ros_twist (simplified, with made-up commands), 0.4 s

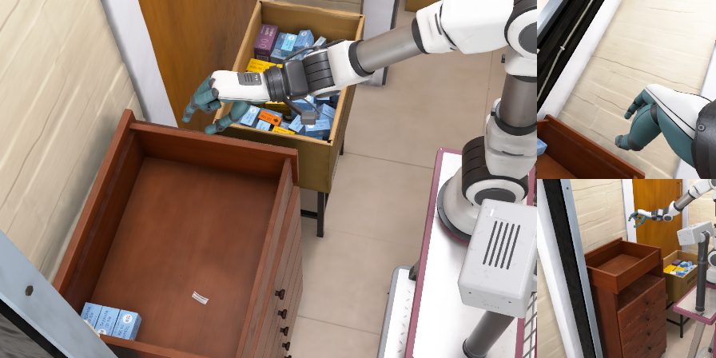R 815 22 1210, 64 42 -64, 64 16 75, 23, tips 15 20 125, 15 73 125, 6 43 74, -10 40 66. Camera 468 647 2175, 18 -48 -86, -97 -25 -6

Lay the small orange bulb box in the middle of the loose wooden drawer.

twist: {linear: {x: 0.068, y: -0.191, z: -0.125}, angular: {x: -0.44, y: -0.31, z: 0.03}}
gripper: {position: 0.023}
thumb: {thumb_x: 0.000, thumb_y: 0.000, thumb_z: 0.000}
index: {index_x: 0.000, index_y: 0.000, index_z: 0.000}
middle: {middle_x: 0.000, middle_y: 0.000, middle_z: 0.000}
ring: {ring_x: 0.000, ring_y: 0.000, ring_z: 0.000}
